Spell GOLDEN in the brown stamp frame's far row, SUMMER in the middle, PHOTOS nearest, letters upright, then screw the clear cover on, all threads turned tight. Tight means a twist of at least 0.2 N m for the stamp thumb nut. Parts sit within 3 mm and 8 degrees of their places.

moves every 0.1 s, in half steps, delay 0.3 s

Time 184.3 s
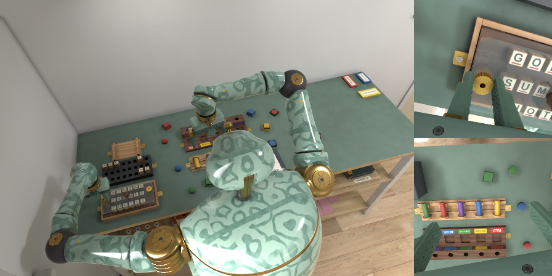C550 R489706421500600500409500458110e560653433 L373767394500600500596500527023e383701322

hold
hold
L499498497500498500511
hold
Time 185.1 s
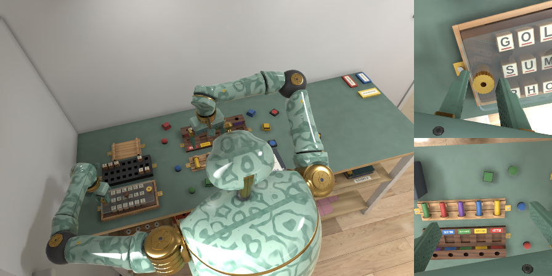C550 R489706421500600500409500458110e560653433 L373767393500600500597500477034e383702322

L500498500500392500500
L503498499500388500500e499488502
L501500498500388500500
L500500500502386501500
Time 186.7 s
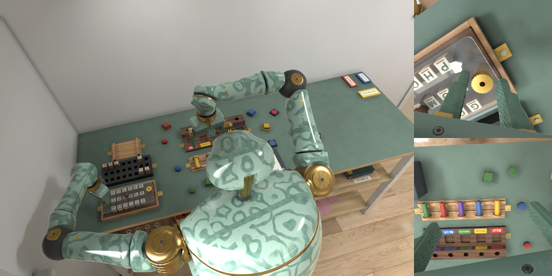C550 R489706421500600500409500458110e560652433 L373767394499600500409499542034e382696323

L500498500501388498500
L500500500501388498500e500486504
L501500498500388500500
L503498499500388500500
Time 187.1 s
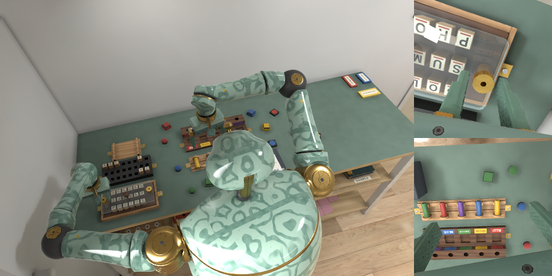C550 R489706421500600500409500458110e560652433 L373767394500600500408500460034e382695323

L501498498500388500500
L500498500500388500500
L500500500500388500500
L502500501502396501500e501488503
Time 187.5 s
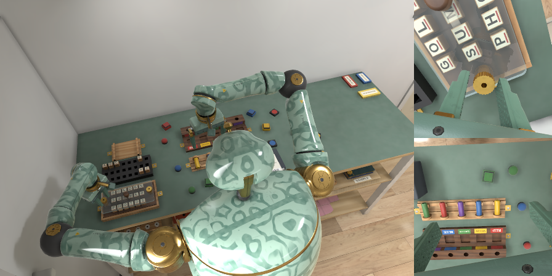C550 R489706421500600500409500458110e560653433 L373768394500600500468500405034e382692324

L500498500502434501500
hold
L501498498
L501500498500500500481
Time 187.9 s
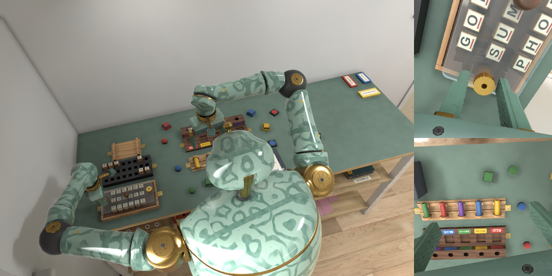C550 R489706421500600500409500458110e560653433 L373768394499600500544500410034e383690325

hold
hold
hold
L500498500500508500500
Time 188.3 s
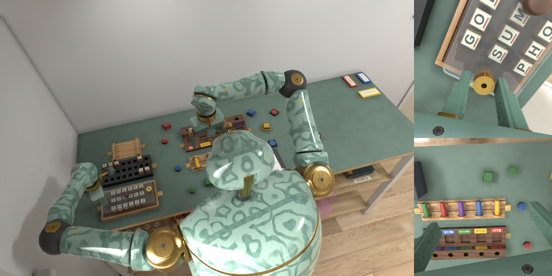C550 R489706421500600500409500458110e560653433 L373768394499600500548500412024e383690325

L500498500500546500500
L501498498500588500500
L501498498500608500500
L501498498500612500500
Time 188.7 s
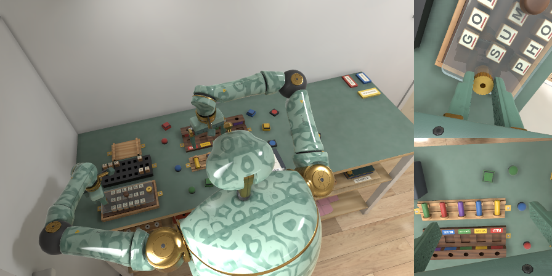C550 R489706421500600500409500458110e560653433 L373768394499600500542500409024e383690325

L500498500500614500500e500504500
L500498500499614502500
L500498500499612502500
L500498500499612502500
